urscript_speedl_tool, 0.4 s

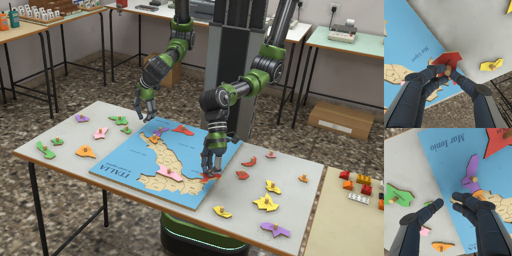R -148 757 1411, 0 100 -7, 79 -4 -61, 16, tips 0 -17 146, 12 16 146, -12 16 146. L 106 744 1042, -11 99 2, 37 6 -93, 2, tips 0 11 146, 12 -11 147, -12 -5 146. Base. Camera 828, 3 49 87, 100 -6 0

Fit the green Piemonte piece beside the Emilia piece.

speedl(in_tool([-0.037, -0.172, 0.006, 0.07, 0.09, 0.03]), a=5) # right
rq_move(224) # right
set_thumb([0.000, 0.000, 0.000]) # right
set_index([0.000, 0.000, 0.000]) # right
set_middle([0.000, 0.000, 0.000]) # right
speedl(in_tool([-0.193, -0.114, 0.033, 0.06, 0.04, 0.19]), a=5) # left
rq_move(254) # left
set_thumb([0.000, 0.000, 0.000]) # left
set_index([0.000, 0.000, 0.000]) # left
set_middle([0.000, 0.000, 0.000]) # left
set_base([0.000, 0.000, 0.000])
